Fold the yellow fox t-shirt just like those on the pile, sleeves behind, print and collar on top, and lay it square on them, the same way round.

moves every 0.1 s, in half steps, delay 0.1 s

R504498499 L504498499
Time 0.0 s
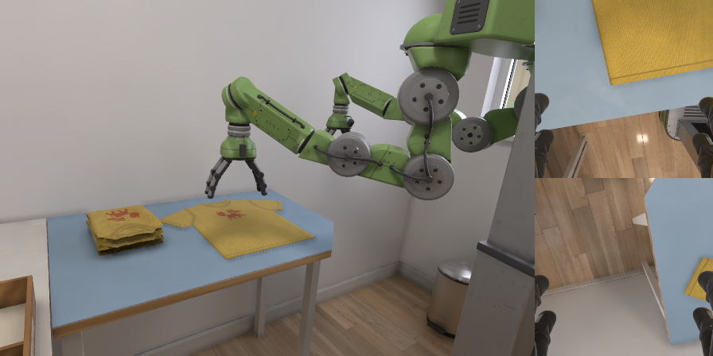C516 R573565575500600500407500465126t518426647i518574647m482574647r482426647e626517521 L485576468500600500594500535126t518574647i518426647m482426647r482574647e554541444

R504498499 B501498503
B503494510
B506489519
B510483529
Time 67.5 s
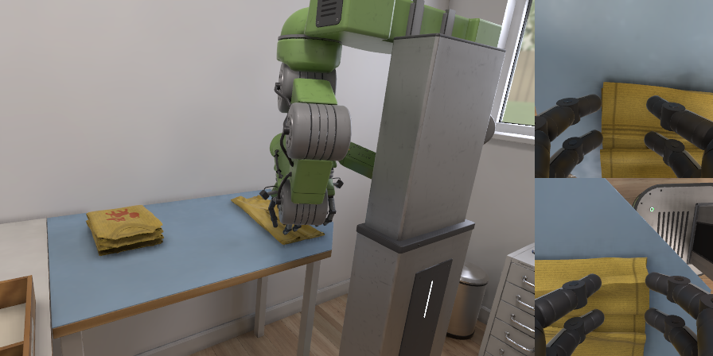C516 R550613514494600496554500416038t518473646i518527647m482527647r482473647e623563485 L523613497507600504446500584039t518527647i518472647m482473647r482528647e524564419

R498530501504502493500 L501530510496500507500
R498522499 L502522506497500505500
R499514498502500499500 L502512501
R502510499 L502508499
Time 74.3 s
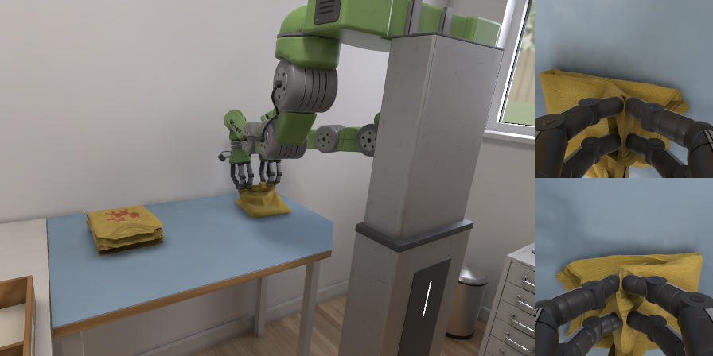C516 R511604583506598480554480418000t518491644i518506642m482509643r482492643e561546540 L484605568516598487448520583000t518508643i518492642m482491644r482508643e500544503

R495538506 L496538507
R497536503500500500500 L497536503
R499534502 L500534500
R500524500 L502526499
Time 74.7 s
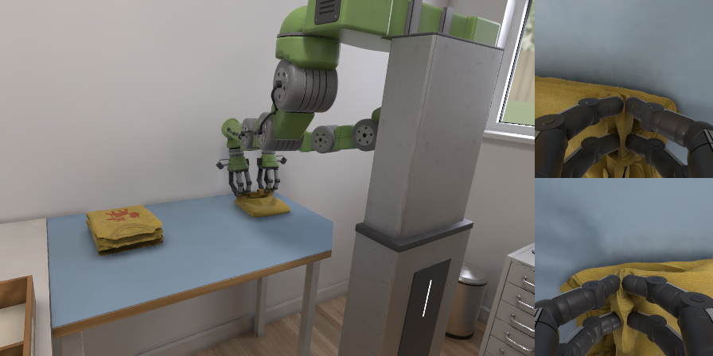C516 R510613586506598479554479418000t518491644i518506642m482509644r482492643e559547542 L482613571517597486448521583000t518508643i518492642m482491644r482508643e498542507

R501510498 L501512498
hold
hold
hold
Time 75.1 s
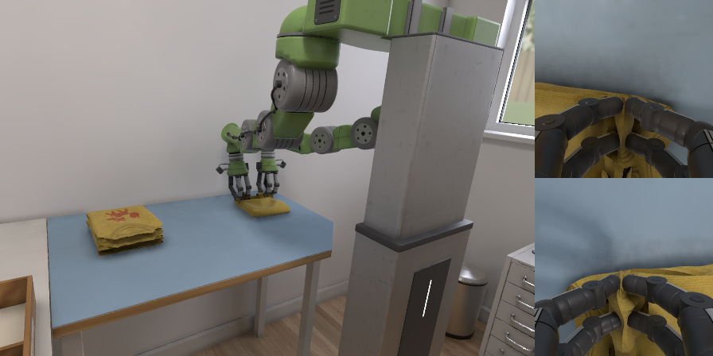C516 R509616586506598479554479418000t518491644i518506642m482509644r482492643e559548543 L482617571517598486448521583000t518508643i518492642m482491644r482508643e498543507

hold
hold
R503498497 L503498495
hold
L503496495
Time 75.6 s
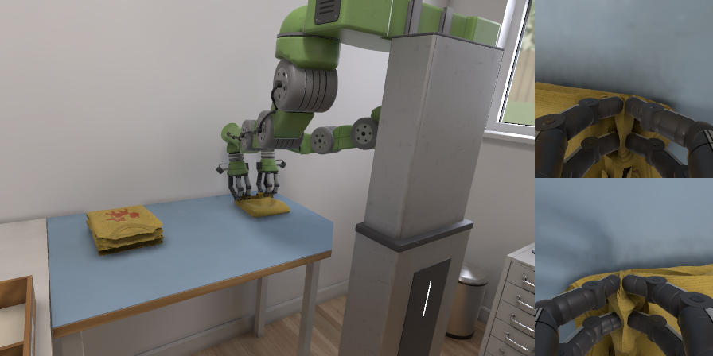C516 R509616586506598479554479418000t518491644i518506642m482509644r482492643e559548542 L482617571517598486448521583000t518508643i518492642m482491644r482508643e498543507

hold
R503498497
hold
hold
R503498495501500502500t500524486i500468479m500465477r500534478 Lt500477486i500533479m500535476r500466477
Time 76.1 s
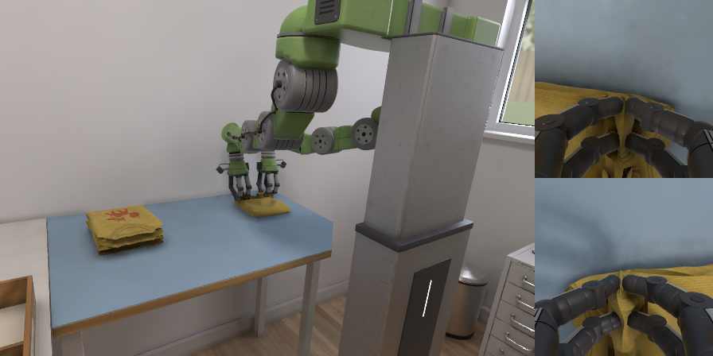C516 R510616586506598479554479418000t518491644i518506642m482509644r482492643e559549542 L482616571517598486448521583000t518508643i518492642m482491644r482508643e498543507

R504498493505500503500t500512495i500484493m500481491r500519492 L502498493505500503500t500489495i500518492m500520490r500481491
R506498492507500504500t500496501i500506502m500503501r500497501 L503498491508500506500t500506502i500496502m500498501r500504501
R506498492508500506500t500494503i500509504m500506503r500493503 L505498490508498506500t500508503i500493504m500494502r500507503
R506498492508502506500t500488502i500516504m500513502r500487502 L506498492507498504500t501513503i500485504m500488502r500513503
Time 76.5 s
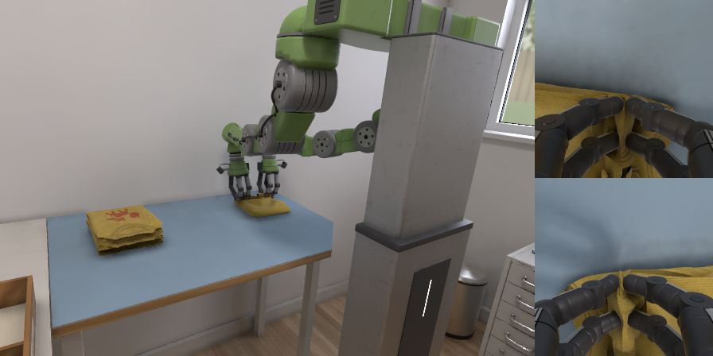C516 R510616585504598482554483418001t518490645i518507643m482510645r482491644e561552540 L483616570515598489447517583001t518509644i518492643m482490645r482509644e499547504

R504498493507502504500t500491502i500511503m500511502r500488502 L506500492507500504500t501509502i500489503m500489502r500512503
R503498495507500504500i500507501 L504500493508500506500i500493501r500507501
R503498497507500504500t500494500i500508500m500507500r500493500 L503498495508500506500t500506500i500493500m500492500r500507500
R503498497506500505500i500506500 L501498498506500505500
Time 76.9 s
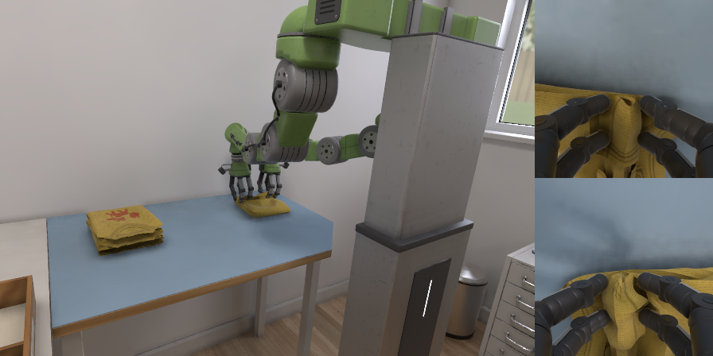C516 R510616584500599488554490417026t518479647i518520647m482522647r482478647e564556536 L483616569511599496446510584026t519521647i518479647m482479647r482522647e502552499

R501500498506500505500 L501498498503500503500
L501498498502500501500m500499500
hold
hold
